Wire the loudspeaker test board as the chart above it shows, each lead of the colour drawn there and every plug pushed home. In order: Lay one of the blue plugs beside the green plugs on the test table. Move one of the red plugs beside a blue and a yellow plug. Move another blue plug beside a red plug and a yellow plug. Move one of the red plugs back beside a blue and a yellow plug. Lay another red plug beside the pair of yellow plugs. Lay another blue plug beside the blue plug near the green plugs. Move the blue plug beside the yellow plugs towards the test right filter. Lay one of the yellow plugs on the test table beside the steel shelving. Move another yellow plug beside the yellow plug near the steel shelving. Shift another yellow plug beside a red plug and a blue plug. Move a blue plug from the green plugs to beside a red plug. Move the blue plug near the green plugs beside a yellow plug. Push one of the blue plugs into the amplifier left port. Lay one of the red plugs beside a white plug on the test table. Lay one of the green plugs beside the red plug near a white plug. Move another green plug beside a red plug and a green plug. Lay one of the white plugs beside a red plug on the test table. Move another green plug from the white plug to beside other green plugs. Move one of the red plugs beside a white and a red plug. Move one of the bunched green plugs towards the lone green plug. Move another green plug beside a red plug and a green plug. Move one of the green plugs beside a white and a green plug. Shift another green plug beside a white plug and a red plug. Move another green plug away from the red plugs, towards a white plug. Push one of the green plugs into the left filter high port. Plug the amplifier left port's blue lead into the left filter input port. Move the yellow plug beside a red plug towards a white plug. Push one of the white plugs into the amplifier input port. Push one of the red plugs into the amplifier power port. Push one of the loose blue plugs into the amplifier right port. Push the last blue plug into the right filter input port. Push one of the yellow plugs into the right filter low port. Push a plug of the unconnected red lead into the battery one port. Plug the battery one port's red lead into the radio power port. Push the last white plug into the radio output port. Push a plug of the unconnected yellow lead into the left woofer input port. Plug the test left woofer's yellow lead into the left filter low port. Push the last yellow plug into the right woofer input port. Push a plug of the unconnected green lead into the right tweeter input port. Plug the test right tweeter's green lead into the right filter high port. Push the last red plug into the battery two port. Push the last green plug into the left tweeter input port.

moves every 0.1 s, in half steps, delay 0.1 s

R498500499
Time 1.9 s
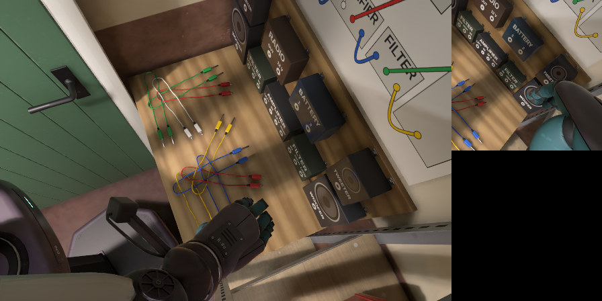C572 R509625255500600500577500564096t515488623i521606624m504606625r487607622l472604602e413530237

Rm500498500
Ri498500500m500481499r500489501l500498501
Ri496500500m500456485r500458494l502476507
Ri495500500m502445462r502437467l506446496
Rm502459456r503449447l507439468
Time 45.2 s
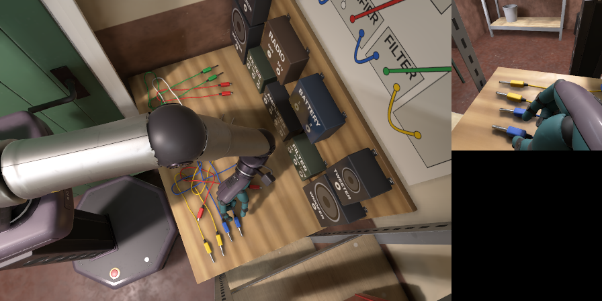C572 R520717267522577440406500465013t515527625i515567625m506544574r490541566l479539559e487609288

R499526494
R499518496
hold
hold
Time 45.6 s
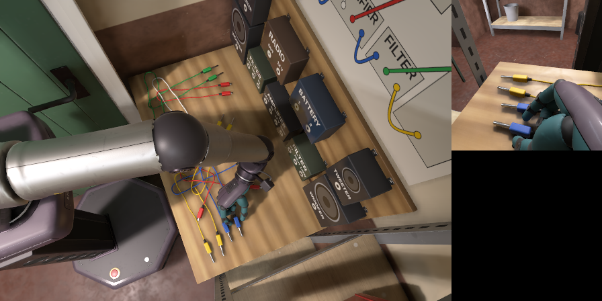C572 R520722265522577440406500465013t515527625i515567625m506544574r490541566l479539559e488613288

hold
Rt499506499i500496500
hold
Rt499506500i500496500
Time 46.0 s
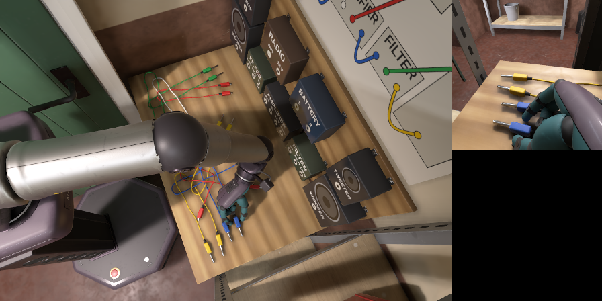C572 R520723265523577440406500465010t516530625i515565625m506544574r490541566l479539559e488613288

Rt499504500i500496500
Rt499503500i500496500
R498502500t499505500i500496500
Rt499505500i501495500
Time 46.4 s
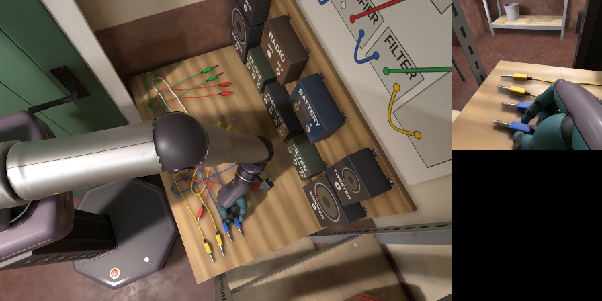C572 R520723265523577440406500465003t516534625i515560625m506544574r490541566l479539559e488613288

Rt499502499i500499499
Rt499509497i501491497m500500499r500500499l500501499
Rt500517493i503484493m500500497r500500497l501500498
Rt501522491i504480492l501500497
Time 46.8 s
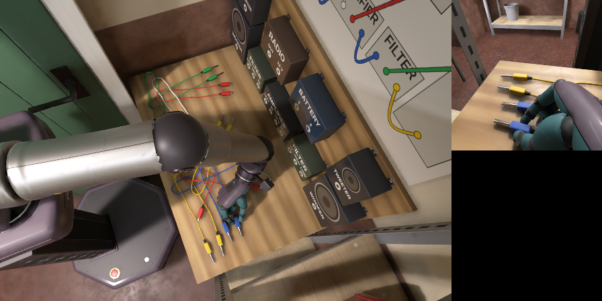C572 R520723265523577440406500465001t517535625i516559625m506544574r490541565l479539559e488613288

Rm500500497r500500497l501500497
R496498497t500520492m500500497r500500497
R498494498i501480491m500500497r500500497l500500498
R498484500m500500497r500500497l500500498
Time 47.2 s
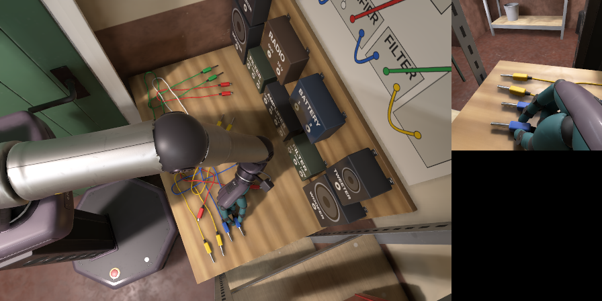C572 R520723265523577440406500465000t517537624i519559625m506544569r490540561l479539556e488614288

R498474502t501513496i499486495m500500497l500501498
R497466504t503507498i497491497m500500497r500501497l500501498
R497466504t505508498m500500497l500501498
R497474504m500500497r500501498l500501498
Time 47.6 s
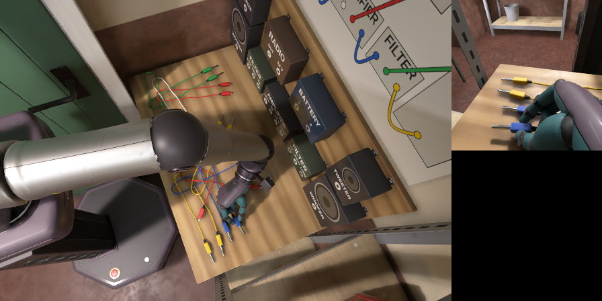C572 R520719265523577440406500465001t515536624i516559625m506544566r490541558l479540553e488611287

R498484502i501491497m500501498r500501498
hold
hold
Rt500509497m500500499r499501499l500501500
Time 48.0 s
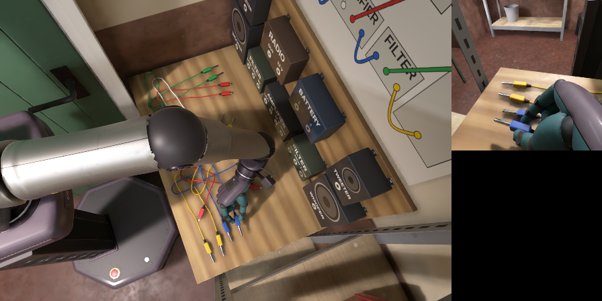C572 R520717266523577440406500465001t517535624i516559625m507545563r490542556l478541551e488608287

hold
hold
R502492511500496500500
R505482524500488500500
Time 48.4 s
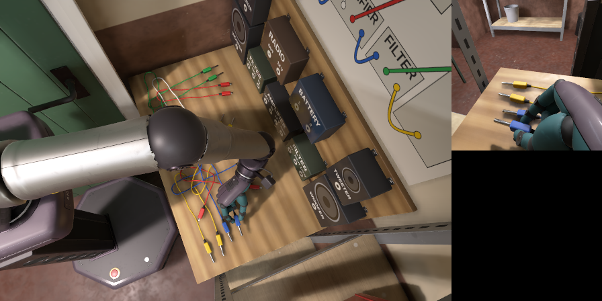C572 R520717266523577440406500465001t517535624i516559625m507545562r490543556l478542551e488608287

R513466548500476500500
R518454569500466500500
R521448586500456500500
R517448593500452500500
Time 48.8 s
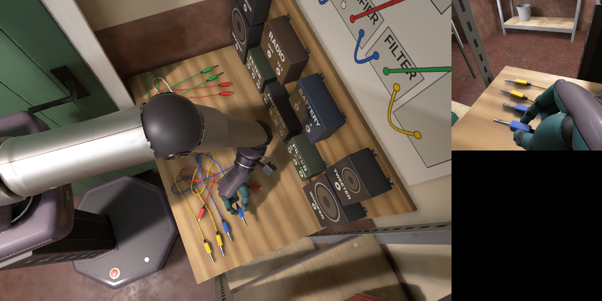C572 R522712273530577443412500453001t517535624i516559625m507545562r490543556l478542551e486604291

R512452592500450500500
R506458589500448500500
R499464585500448500500e465456558
R494468580500448500500
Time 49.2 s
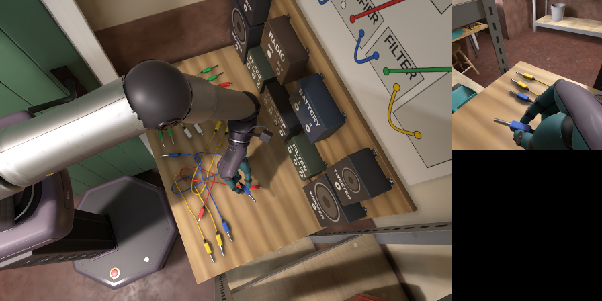C572 R525705288544577453427500431001t517536624i516559625m507545562r490543556l478542551e482597300

R490470576500448498500
R488474569500448500500
R485476562500448500500
R484480558500448500500
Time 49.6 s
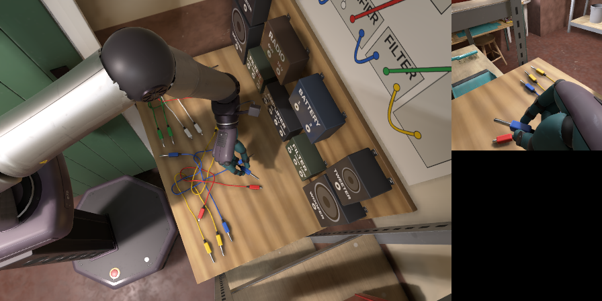C572 R524700301555577467449500414001t517536624i516559625m507545562r490543556l478542551e476590308

R483484552500448500500
R484486548500448500500
R487490542500448500500
R488492540500448500500
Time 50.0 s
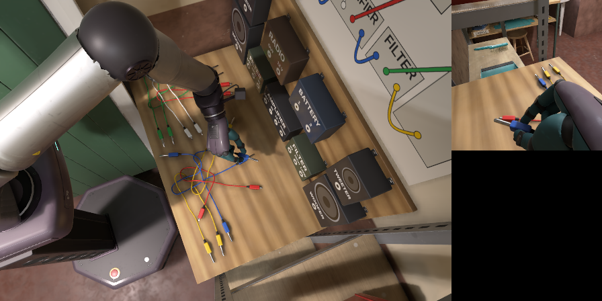C572 R522698310562577484475500403001t517536624i516559625m507545562r490543556l478542551e471584312

R490496537500450500500
R492498537500448500500
R495502536502448500500
R499504536502448500500
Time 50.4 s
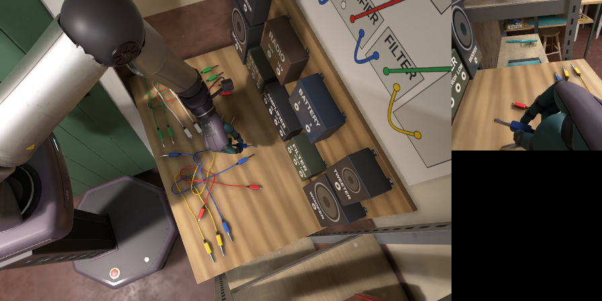C572 R521697317564577501503499400001t517536624i516559625m507545562r490543556l478542551e467580315

R501508537502448500500
R502512539500448500500t499509497
R502514541500448500500
R501516543500448500500
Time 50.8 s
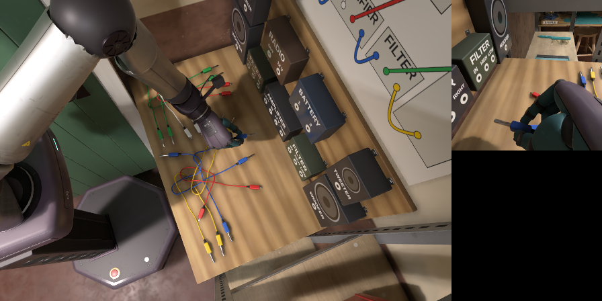C572 R521699324561577520531500405001t516536624i516559625m507545562r490543556l478542551e465578317

R500520547500448500500t500509497
R502524551500448500500
R499528555500448500500t501511496i502489496
R496530558500448500500t501510497i502490497
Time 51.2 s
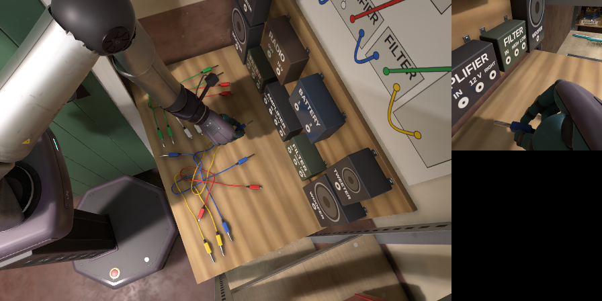C572 R522702332553577535556500417001t516536624i516559625m507545562r490543556l478542551e464579319

R492532560502448500500t501512496i502488496
R489536561502448498500t501514495i502486495
R483542564502448500500t501516495i502484494
R478548565500448500500t502518494i503482493
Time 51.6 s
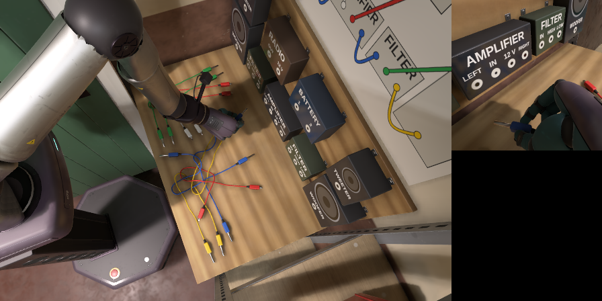C572 R520708343541577549577500436001t516536624i516559625m507545562r490543556l478542551e466583320

R474554564500452500500t502520493i504480492
R476558558500456498500t502520492
R483554552502466498500
R491548541502478500500t501520492i500479491
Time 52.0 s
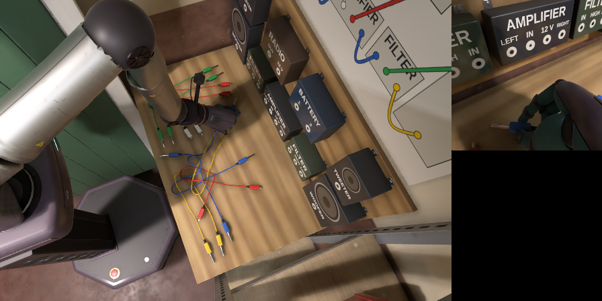C572 R516716353528577558590500457000t516537624i520558626m507545562r490543556l478542551e468591321

R496534528502488500500
R498524518t503516494i500482493e497526514
Rt503511496i502488495m500500502r500499502l500499501e496516511
Rt501499499i500499498m500499505r500498507l501499503
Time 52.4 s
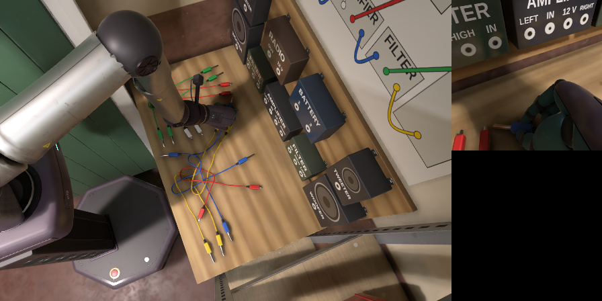C572 R515722358523577560593500464000t514537624i516559625m507545562r490543556l478542551e470598322

Rt501492501i499506500m500499510r500498506l501498507
R500500498t500491501i499508501m500499506l501498506
Rt500491501i499507501r500500502
Rt500493500i500503500m500500502r500500502l500499502
